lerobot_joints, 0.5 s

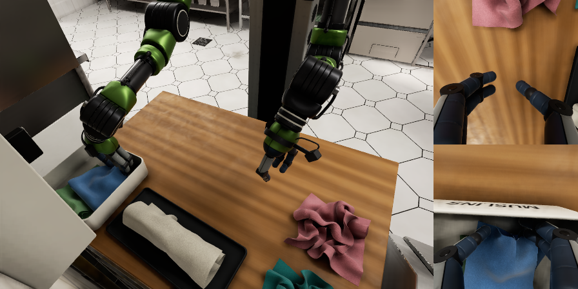R joints -8 47 37 -40 -89 -88, 708 -198 22, -6 -1 -100, -13 99 0, 46, tips 0 -32 145, 12 28 146, -12 34 146. L joints 7 10 108 19 -80 160, 575 235 93, 2 -7 -100, 95 -31 4, 30, tips 0 24 145, 12 -23 147, -12 -23 147. Torso joints 686. Base. Camera 961 337 600, -57 -39 -72, -49 87 -7
{"right_j1.pos": -8.5, "right_j2.pos": 47.0, "right_j3.pos": 36.9, "right_j4.pos": -39.8, "right_j5.pos": -88.5, "right_j6.pos": -87.7, "right_grip.pos": 36, "right_thumb_x.pos": 0.0, "right_thumb_y.pos": -31.9, "right_thumb_z.pos": 144.9, "right_index_x.pos": 11.5, "right_index_y.pos": 28.3, "right_index_z.pos": 145.8, "right_middle_x.pos": -11.5, "right_middle_y.pos": 34.2, "right_middle_z.pos": 145.9, "left_j1.pos": 6.8, "left_j2.pos": 10.3, "left_j3.pos": 107.9, "left_j4.pos": 19.0, "left_j5.pos": -80.0, "left_j6.pos": 159.7, "left_grip.pos": 24, "left_thumb_x.pos": 0.0, "left_thumb_y.pos": 24.3, "left_thumb_z.pos": 145.4, "left_index_x.pos": 11.5, "left_index_y.pos": -22.7, "left_index_z.pos": 146.6, "left_middle_x.pos": -11.5, "left_middle_y.pos": -22.7, "left_middle_z.pos": 146.7, "t1.pos": 686.0, "forward.pos": 0.0, "left.pos": 0.0, "turn_left.pos": 0.0}

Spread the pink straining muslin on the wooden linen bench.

{"right_j1.pos": -8.5, "right_j2.pos": 46.0, "right_j3.pos": 41.2, "right_j4.pos": -39.9, "right_j5.pos": -91.2, "right_j6.pos": -89.9, "right_grip.pos": 52, "right_thumb_x.pos": 0.0, "right_thumb_y.pos": -42.4, "right_thumb_z.pos": 145.7, "right_index_x.pos": 11.5, "right_index_y.pos": 41.2, "right_index_z.pos": 146.7, "right_middle_x.pos": -11.5, "right_middle_y.pos": 40.9, "right_middle_z.pos": 146.7, "left_j1.pos": 6.8, "left_j2.pos": 10.3, "left_j3.pos": 108.0, "left_j4.pos": 19.0, "left_j5.pos": -80.0, "left_j6.pos": 159.7, "left_grip.pos": 23, "left_thumb_x.pos": 0.0, "left_thumb_y.pos": 24.4, "left_thumb_z.pos": 145.4, "left_index_x.pos": 11.5, "left_index_y.pos": -22.0, "left_index_z.pos": 146.4, "left_middle_x.pos": -11.5, "left_middle_y.pos": -22.4, "left_middle_z.pos": 146.7, "t1.pos": 685.9, "forward.pos": 0.0, "left.pos": 0.1, "turn_left.pos": 0.0}
